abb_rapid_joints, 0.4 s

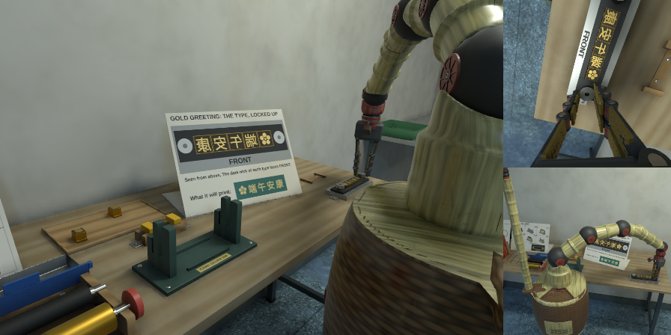R joints 71 60 17 49 0 53 12, 294 -748 857, 0 -1 -100, 99 12 0, 27. Torso joints 292. Base. Camera 95 528 1229, 44 -85 -30, -88 -48 6
MoveAbsJ [70.6,59.6,17.3,48.5,0.0,53.4,12.5], vmax, fine, tool0;
g_MoveTo 26.8;
Set_torso [292.1];
Set_base [0.0,0.0,0.0];

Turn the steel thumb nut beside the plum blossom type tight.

MoveAbsJ [70.5,59.8,17.1,48.5,0.2,54.2,65.2], vmax, fine, tool0;
g_MoveTo 14.1;
Set_base [0.1,0.0,0.0];
